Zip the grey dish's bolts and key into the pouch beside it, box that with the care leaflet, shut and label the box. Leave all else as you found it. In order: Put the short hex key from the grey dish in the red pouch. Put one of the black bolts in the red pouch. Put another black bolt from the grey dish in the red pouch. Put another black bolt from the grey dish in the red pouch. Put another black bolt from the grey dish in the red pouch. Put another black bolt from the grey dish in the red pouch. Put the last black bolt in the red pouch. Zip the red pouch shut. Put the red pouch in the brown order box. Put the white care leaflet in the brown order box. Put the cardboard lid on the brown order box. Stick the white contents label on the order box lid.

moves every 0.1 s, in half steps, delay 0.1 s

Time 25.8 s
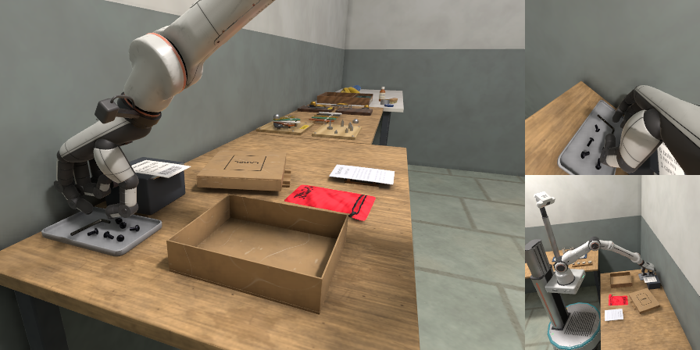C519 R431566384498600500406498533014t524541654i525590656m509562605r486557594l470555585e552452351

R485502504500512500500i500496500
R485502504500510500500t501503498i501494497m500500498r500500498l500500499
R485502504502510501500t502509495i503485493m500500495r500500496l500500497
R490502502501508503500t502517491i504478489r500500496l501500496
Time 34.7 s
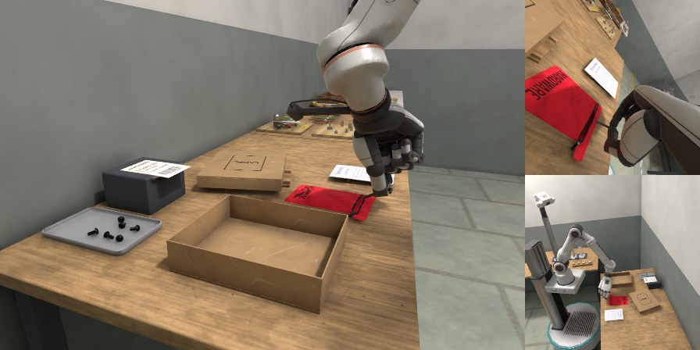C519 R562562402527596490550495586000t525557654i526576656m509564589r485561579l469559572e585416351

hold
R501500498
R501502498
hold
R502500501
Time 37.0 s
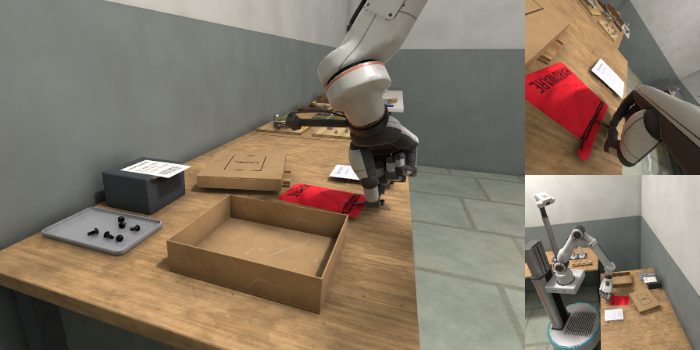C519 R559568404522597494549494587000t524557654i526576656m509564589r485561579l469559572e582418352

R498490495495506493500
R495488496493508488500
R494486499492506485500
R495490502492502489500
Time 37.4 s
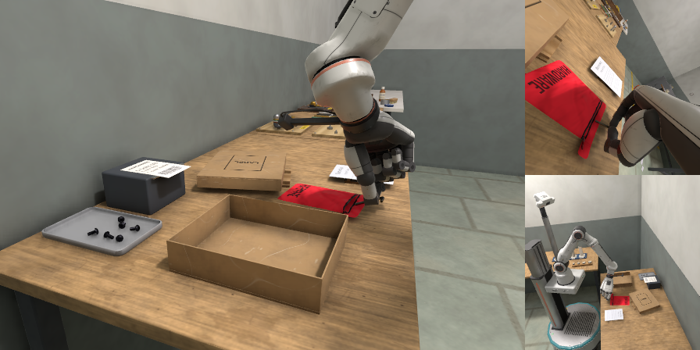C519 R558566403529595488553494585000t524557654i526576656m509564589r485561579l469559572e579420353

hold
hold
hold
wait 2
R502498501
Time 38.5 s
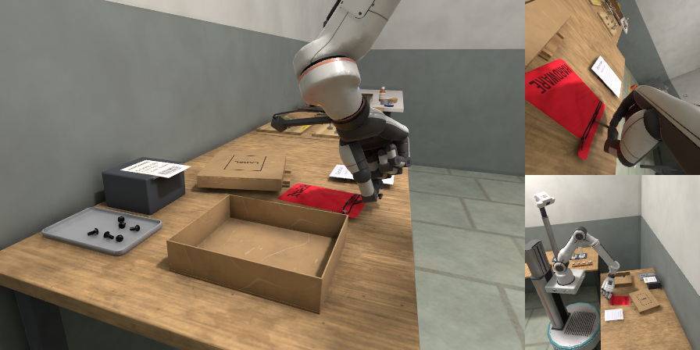C519 R558565403532594486553494585000t524557654i526576656m509564589r485561579l469559572e578421353

R494500504
R496504503
R499506502501500503500
R499506502505500509500
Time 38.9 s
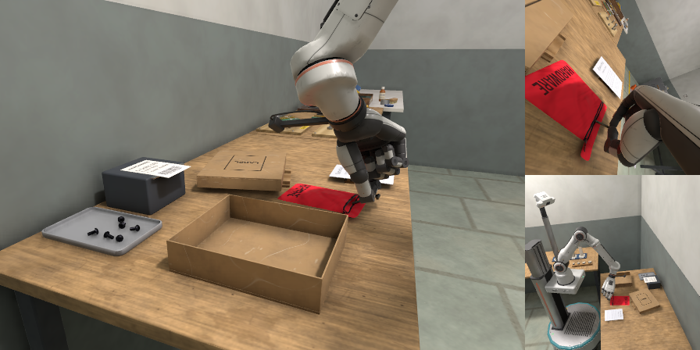C519 R557566404531594487553495585000t525557654i526576656m509564589r485561579l469559572e578422354

R497506501507500512500
R495504502508500515500
R494504504508498515500
R496502503506498510500
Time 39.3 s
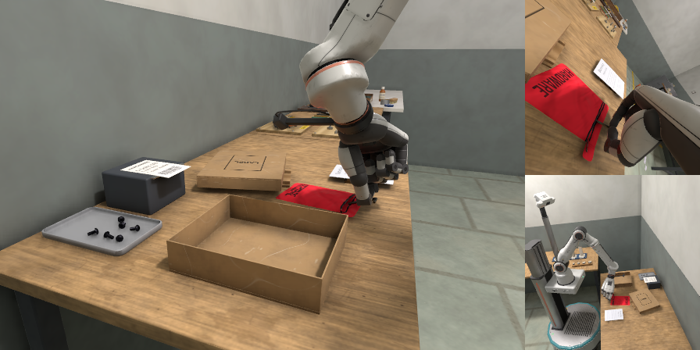C519 R555568405521597493553495585000t524557654i526576656m509564589r485561579l469559572e580420353

R500500500503500504500
hold
hold
R502500501504502506500
R502502501507502512500
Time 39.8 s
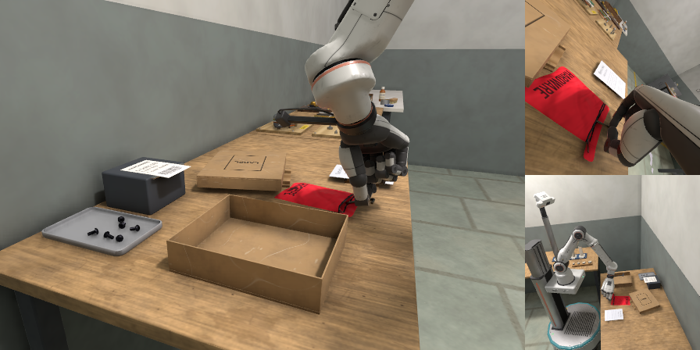C519 R555568405519598494553495584000t524557654i526576656m509564589r485561579l469559572e580419352

R503504499509502513500
R501504498509502513500
R501504498508502515500
R500502500508500515500
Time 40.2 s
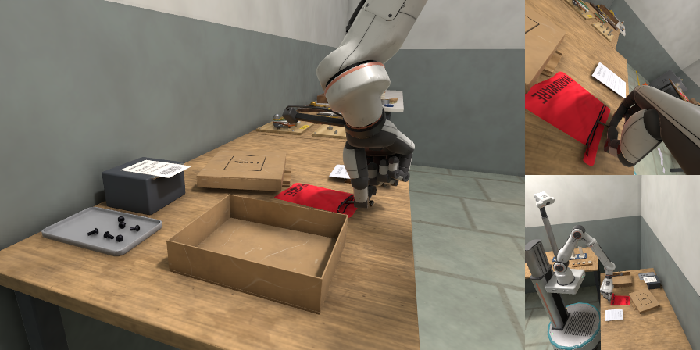C519 R554569405509600501555494583000t525557654i526576656m509564589r485561579l469559572e582417351

R498502504509500513500
R496502505508500511500
R495502502504498506500
hold
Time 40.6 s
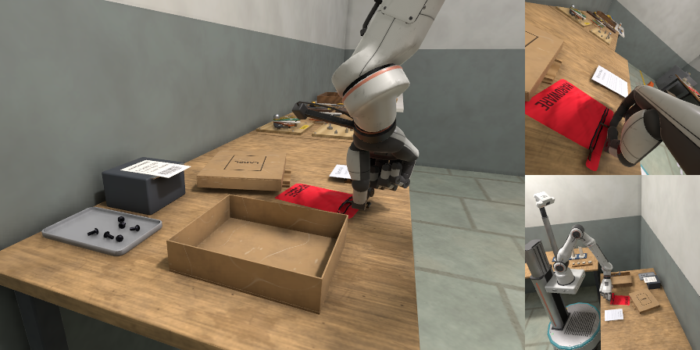C519 R553570406500600507556494583000t525557654i526576656m509564589r485561579l469559572e583417350

hold
hold
R495498502500504500500
R488498501500506500500
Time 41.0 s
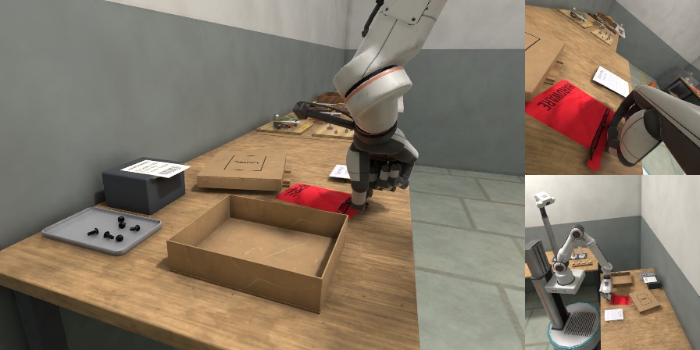C519 R552570406500600507556495583000t524557654i526576656m509564589r485561579l469559572e582417350

R486500502502504501500
R486500502501502503500
R486500502501502503500
R486500502
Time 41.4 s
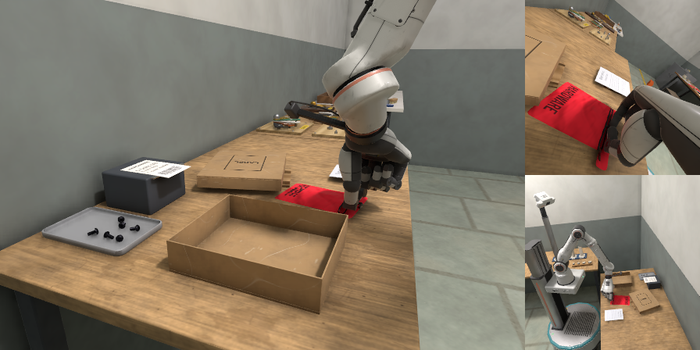C519 R548570407499600508558494581000t524557654i526576656m509564589r485561579l469559572e580418350

hold
hold
hold
R502498501i500498499m500499501r500500501l500500501
Rt500499499i500502499m500497505r500498506l501500504
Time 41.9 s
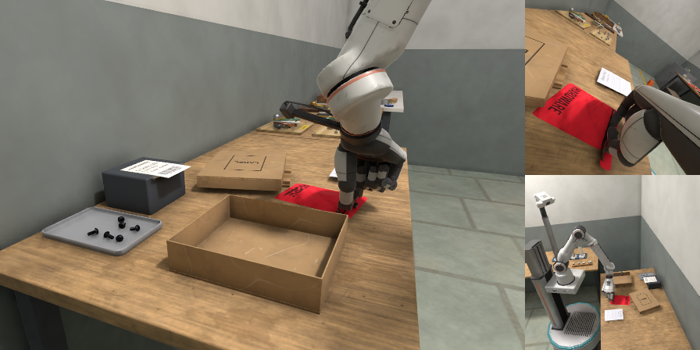C519 R547571407499600508558494581000t524557654i526576656m509564589r485561579l469559572e580419350

Rt500494500i499507500m499499509r500496512l502497510
Rt500492501i499508501m499499510r500499508l501497506
Ri499506501r500499504l500499503
Rm500500503r500500503l500500502
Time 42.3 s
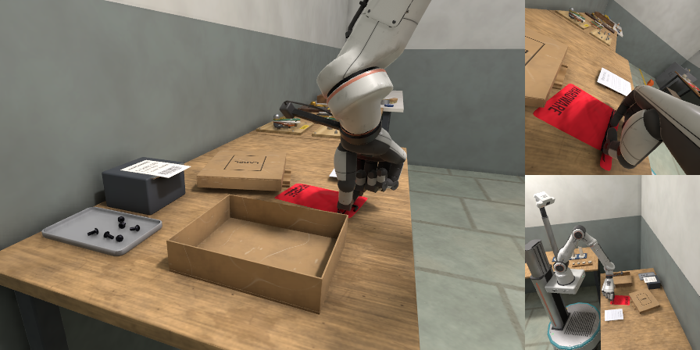C519 R547571407499600508558494581000t524551654i526583657m509562599r486558589l469556580e580419351

Rm500500503r500499504
Rm500500503r500500503
Rm500500503r500500502l500500502
Rm500500503
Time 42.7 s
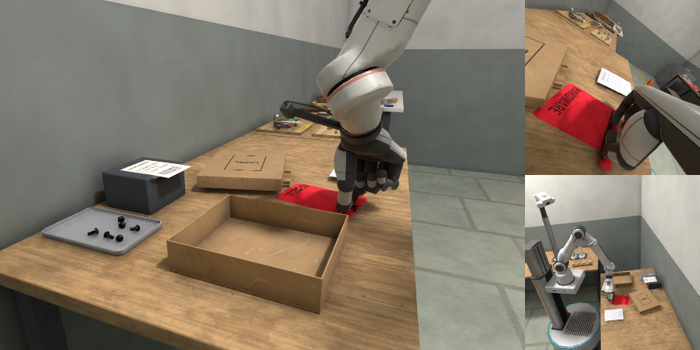C519 R547571407499600508558494581003t524549655i525585657m509561603r486558593l469556583e580419350

Rm500500503l501500502
R501496498l501499501
Rl501499501
R502496501m500501501
hold
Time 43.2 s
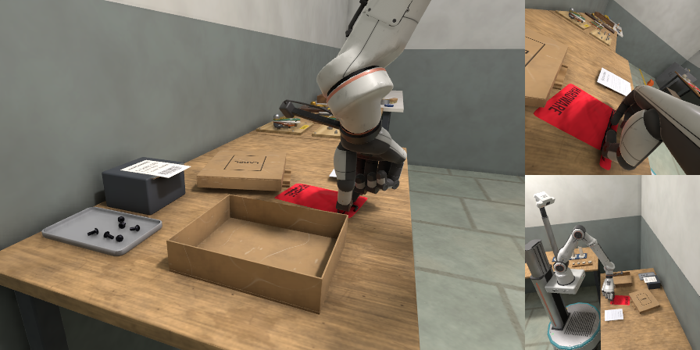C519 R547570407499600508558494581003t524549655i525585657m509561605r486557594l470555584e580419350

hold
hold
R504484497501500503500
R503468493
R497446492499496502500
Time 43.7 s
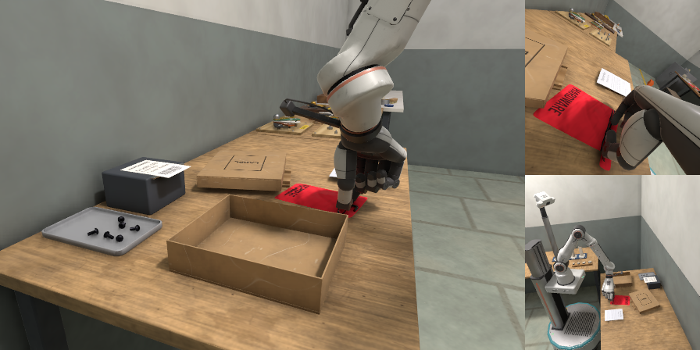C519 R547568407498600508558495581003t524549655i525585657m509562605r486557594l470555584e583416349

R484434492499492502500
R458432486498484504500
R430440480497474505500
R415452479497470505500
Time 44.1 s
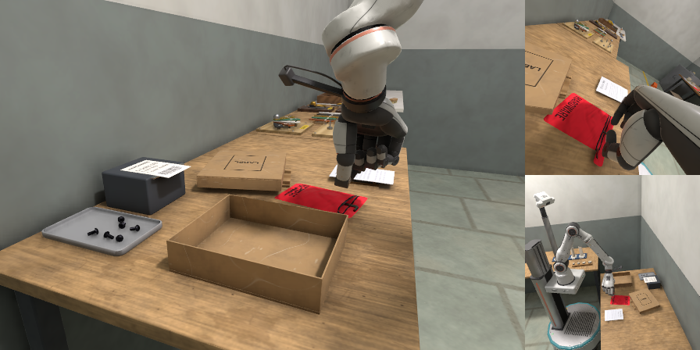C519 R540554404495600507551497586003t524549655i525585657m509562605r486557594l470555584e591410343

R408460478497468505500
R407468477496468503500
R403472476496468503500
R401480475496468503500
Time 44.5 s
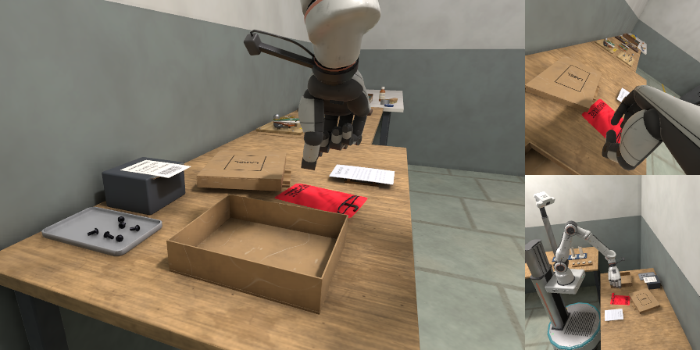C519 R519546399491600503529499596003t524549655i525585657m509562605r486557594l470555584e590411341

R403484476499468502500
R400488477500466500500
R399494474500466500500
R401500475500468500500
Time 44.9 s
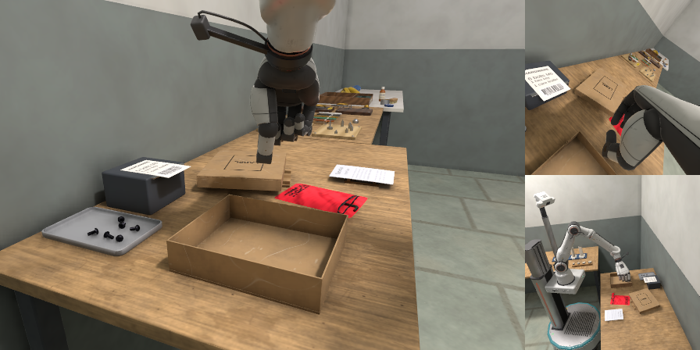C519 R497543394492600500504500600003t524549655i525585657m509562605r486557594l470555584e582415340

R399504476500468500500
R400508477500470500500
R401514475502470501500
R404520474504470502500
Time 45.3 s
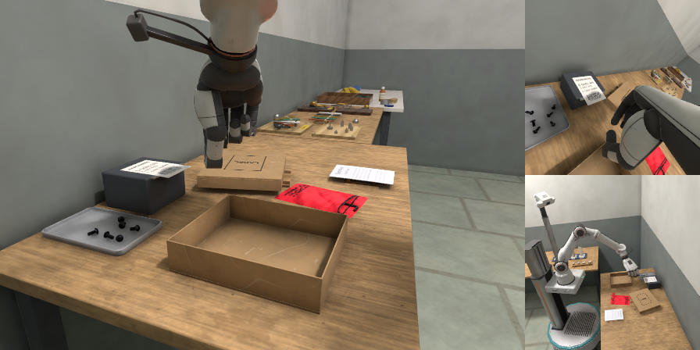C519 R474545388495600499480500598003t524549655i525585657m509562605r486557594l470555584e571423340

R406524475504470500500
R403528476504470500500
R407534477504472502500
R413542478505474503500
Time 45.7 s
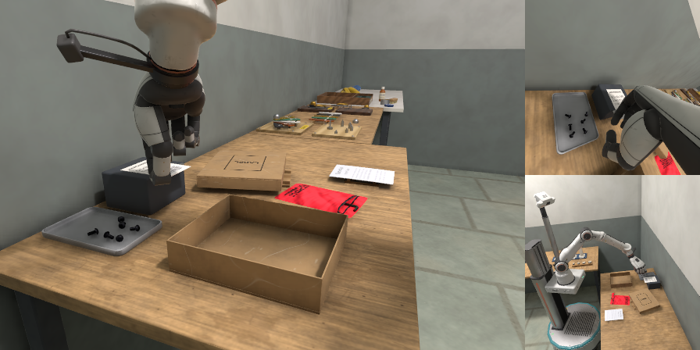C519 R453551383497600501458498591003t524549655i525585657m509562605r486557594l470555584e559436339

R419546479505476503500
R435542482505482503500
R454534489505486504500
R478518496503492504500
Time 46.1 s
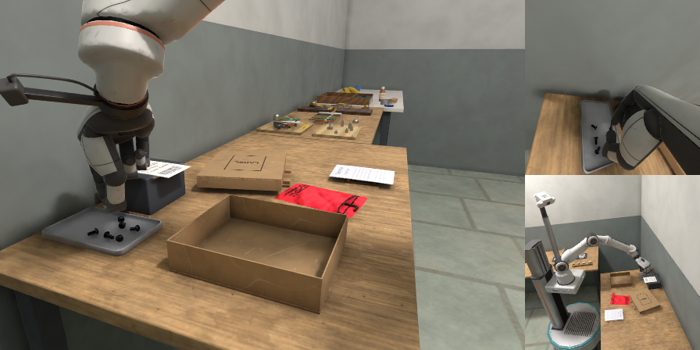C519 R436561378498600504444496583003t524549655i525585657m509562605r486557594l470555584e550449339

R495504502
R501498503
hold
R502502501
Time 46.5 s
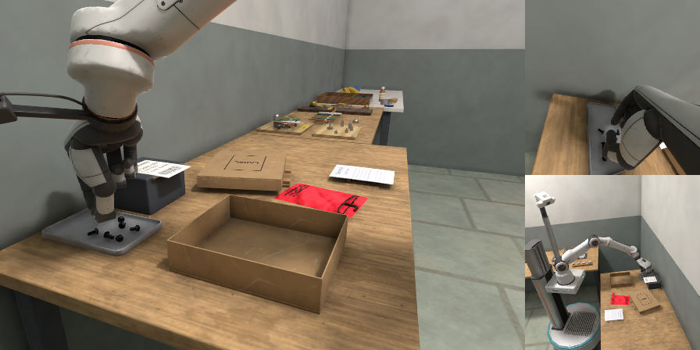C519 R434562378497600505442494581003t524549655i525585657m509562605r486557594l470555584e550450339

R494516499
R487530496497500501500
R487532496
R492524498
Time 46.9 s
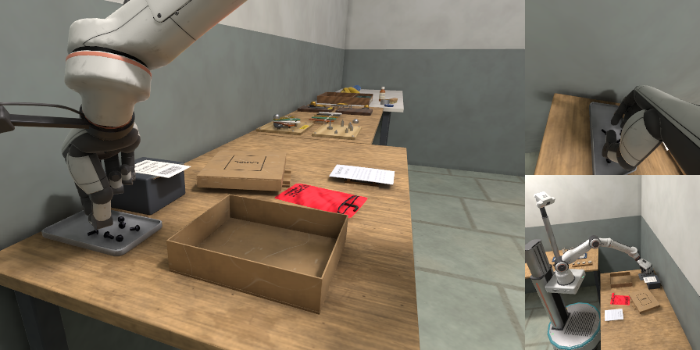C519 R432567377497600504442495581003t524549655i525585657m509562605r486557594l470555584e547456339

R498518499
R503516499
hold
hold
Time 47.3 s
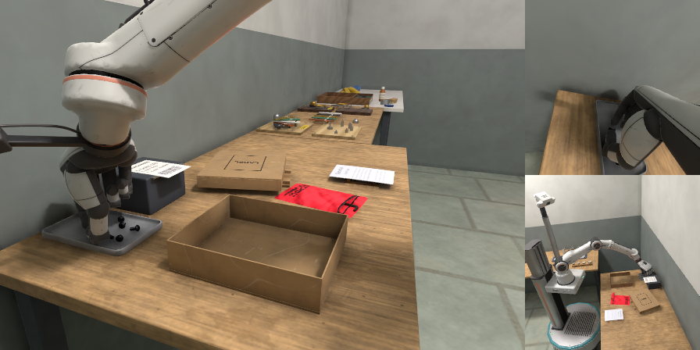C519 R431571377497600504442495582003t524549655i525585657m509562605r486557594l470555584e546458339

hold
Rt500505500i501495500
R502500501
Ri501495500
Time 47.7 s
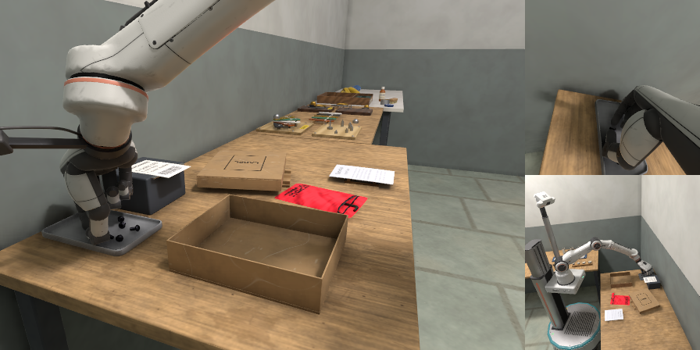C519 R431571377496600504442495582000t524551655i526582657m509562606r486557594l470555584e546458339

Rt500503500i500495500
Rt500503500i500495500
Rt500503500i500495500
Rt500499500i499500500
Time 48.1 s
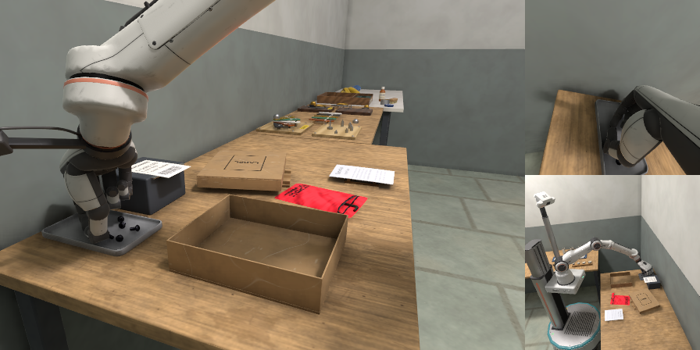C519 R431571377496600504442495582000t524555655i526577657m509562606r486557594l470555584e546458339

Rt500501499i500498499m500500499r500500499l500500499
Rt501503498i501497498m500499495r500500496l500501497
Rl501501496
Rm500500495r500500496l501501496
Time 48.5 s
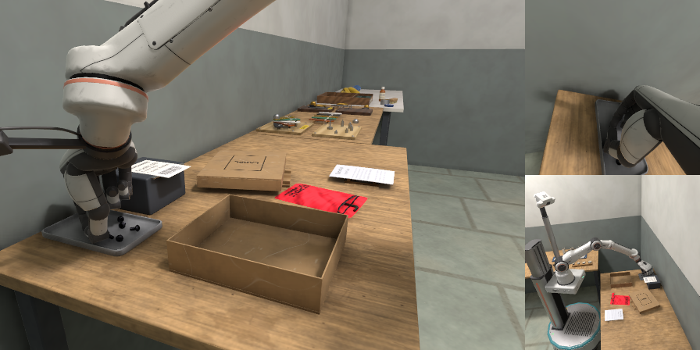C519 R431571377496600504442495582000t525555654i527576656m509561603r486557591l470556582e546458339

Rt500503499m500500495r500500496l501501497
Rr500500496l500501497
Rm500500496r500501496l500501497
hold
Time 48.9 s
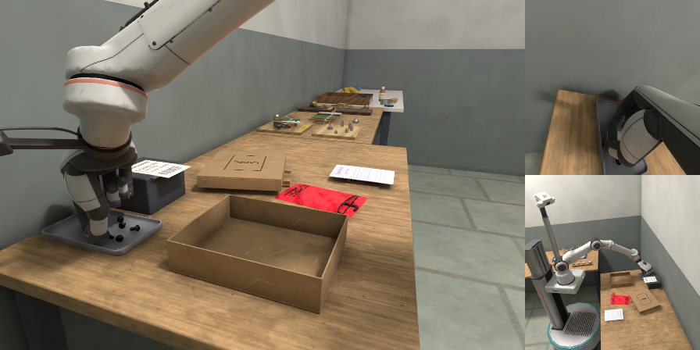C519 R431571377496600504442495582000t525556654i527576656m509561597r486557587l470557578e546458339

R503494499m500501497r500501497l500500498
R503484499502502501500
R504466500i500497499m500501498r499502498
R508444502500502500500t500503499i500496499m500501498r499502498l500501499
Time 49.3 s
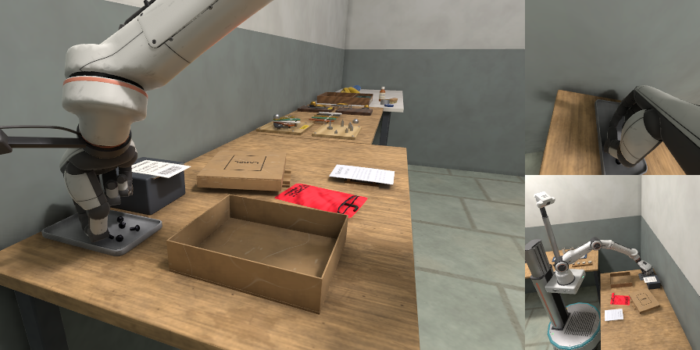C519 R431570377496600504443494582000t524556654i527576656m509562594r486558583l469558576e547456338

R526434506498506499500m500501497r500502498l500501498
R557438514496514498500t501504498i501496498m500501497r500501497l500501498
R584450520495520497500
R595460524495524497500
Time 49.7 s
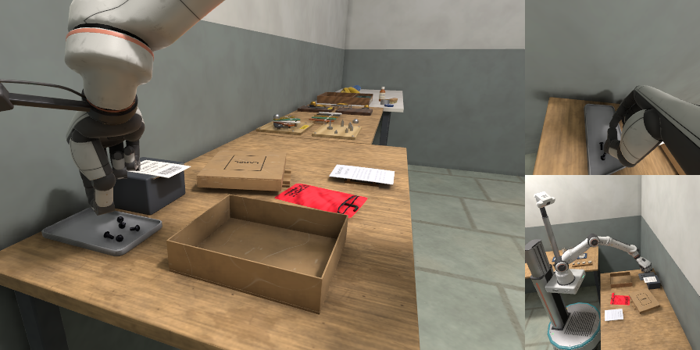C519 R439557379497600503449496586000t524556654i527576657m509564590r486560581l469559574e555442338

R601470526495526497500
R601478524495526497500
R604482523497526496500
R604484523497526496500
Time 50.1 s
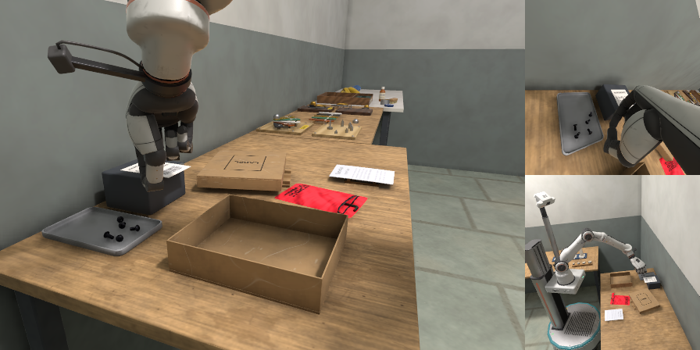C519 R461551384497600500466499594000t525556654i527576657m509564590r486560580l469559573e566428339

R603488525497528496500
R605492526499528497500m500500499r500501499l501501499
R604498523499526497500
R606500524498528499500
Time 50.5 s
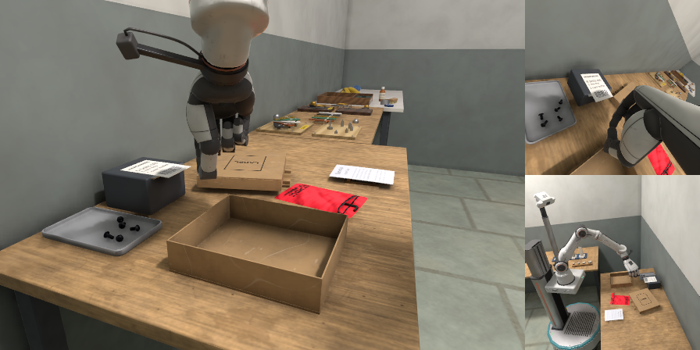C519 R483549388497600499486500599000t525556654i527576657m509564589r486561580l469559573e576419340

R606502524501528498500
R606506524501528498500
R604510523501530498500
R602512523504530497500
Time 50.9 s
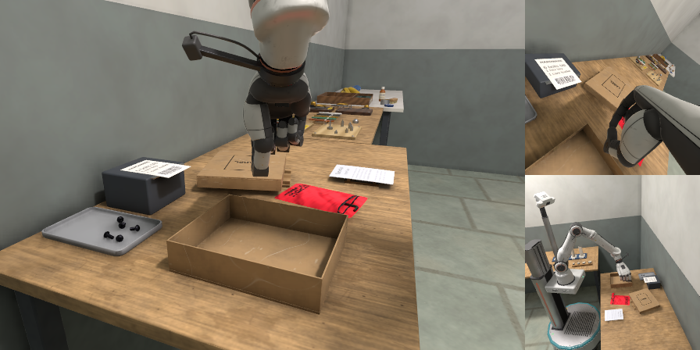C519 R506550393496600500507500600000t525556654i527576657m509564589r486561580l469560572e585413340

R602514523504528497500
R602520523504528497500
R601524522504530495500
R599528521503530495500
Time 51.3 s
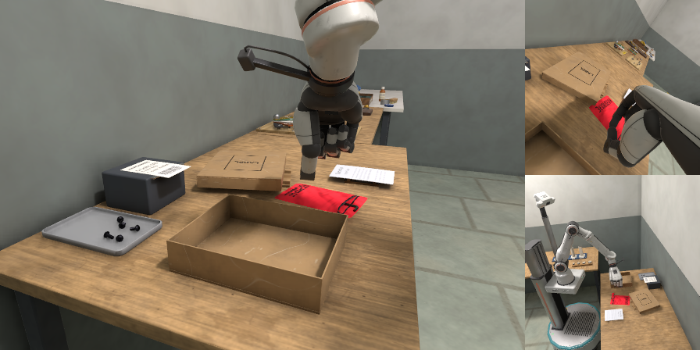C519 R528553398497600503529498596000t525556654i527576657m509564589r486561580l469560572e589411342

R596530522504528495500
R594536521505528494500
R583536517503526493500
R564532515503522493500
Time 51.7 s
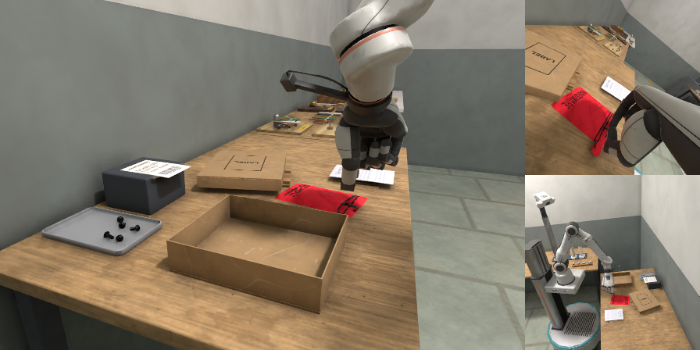C519 R549561402501600506548494588000t525556654i527576657m509564589r486561580l469560572e589412345

R544522510503514493500
R521510503
R506502501
hold
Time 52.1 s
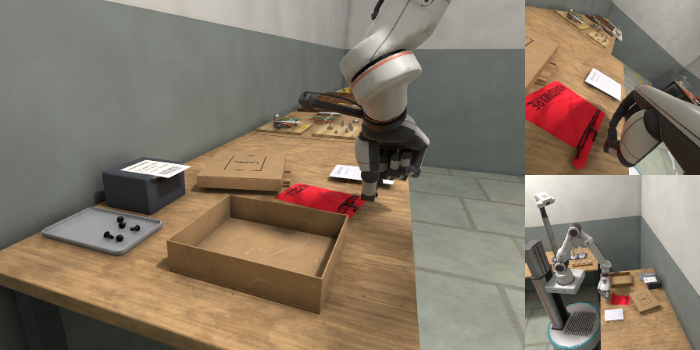C519 R557564404505600507555491583000t525556654i527576657m509564589r486561580l469560572e587414347

hold
R495516506
R489532510
R489532508
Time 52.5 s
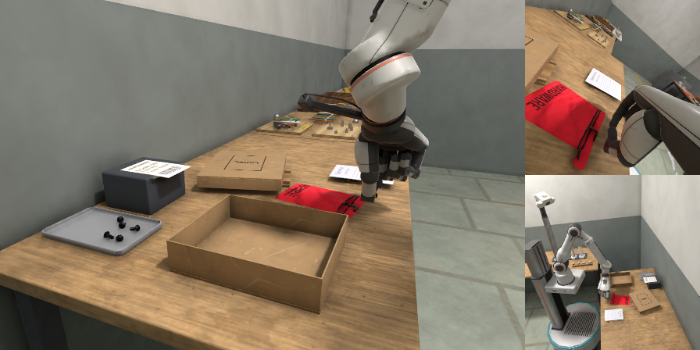C519 R556567405505600508555491583000t525556654i527576657m509564589r486561580l469560572e583416349

R490520506
R489508508
R487500509
R484498510
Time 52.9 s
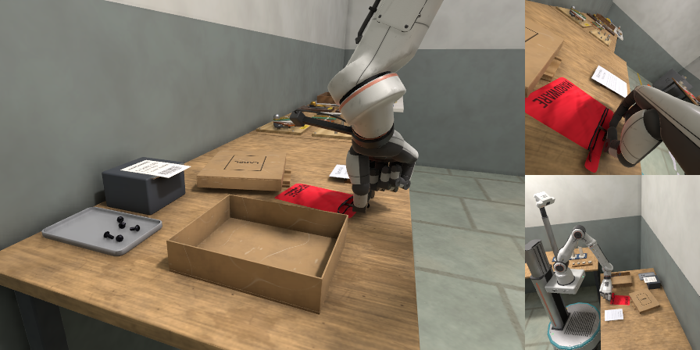C519 R553571407505600508555491583000t525556654i527576657m509564589r486561580l469560572e580419351

R484498510
R483498512499500502500
R486498511
R492498507
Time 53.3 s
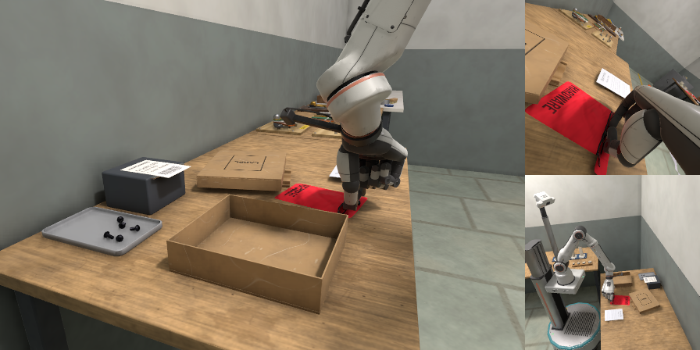C519 R549571409505600507555492583000t525556654i527576657m509564589r486561580l469560572e579420352

hold
hold
hold
Rt500503498i500498498m500499503r500499502l501499502
Rt500498499i499503499m500499508r500500505l502497506
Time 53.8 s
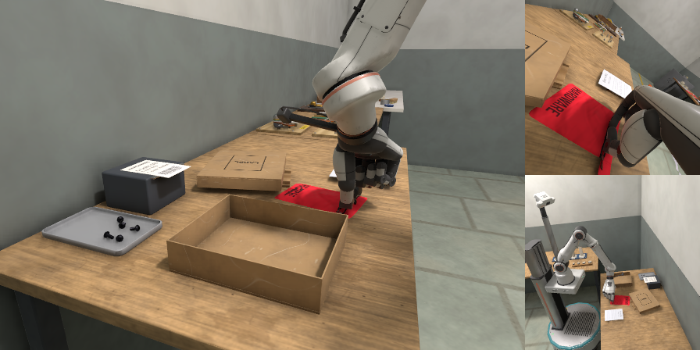C519 R548571410504600507555492583000t525556654i527576657m509564589r486561580l469560572e579420352

Rt500494500i499507500m500496511r500499508l501498507
Rt500493501i499508501m499499508r500497511l501497509
Rt500495501
Rm500500503
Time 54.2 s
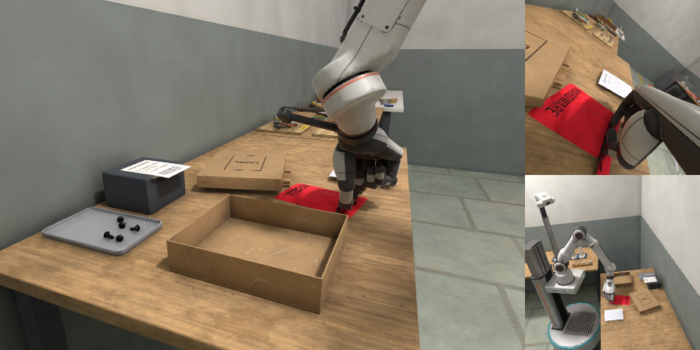C519 R548571410504600507555492583000t525550654i526583657m509561600r486558590l470556582e579420352

Rm500500503r500500502l500500502
Rm500500503r500500501
Rm500501503
Rm500501503
R501496498
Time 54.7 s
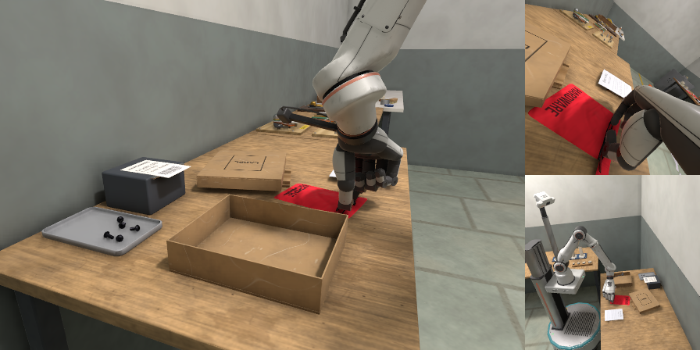C519 R548571410504600507555492583003t524549655i525585657m509561604r486557594l470555584e579420352

R503494499
R502494501
hold
hold
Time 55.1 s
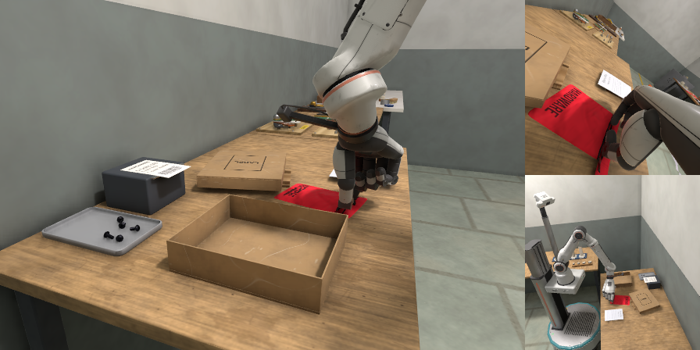C519 R548570410504600507555492583003t524549655i525585657m509562605r486557594l470555584e579420352

hold
R505482498
R504464495498498499500
R494444495496496500500
R478434494492490498500
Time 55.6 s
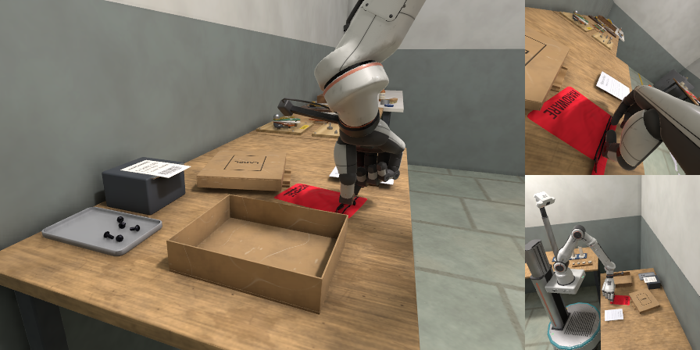C519 R549565409505600506554492584003t524549655i525585657m509562605r486557594l470555585e584416349

R460438490484482497500
R446450487477476498500
R440464487475472497500
R440470487475470497500
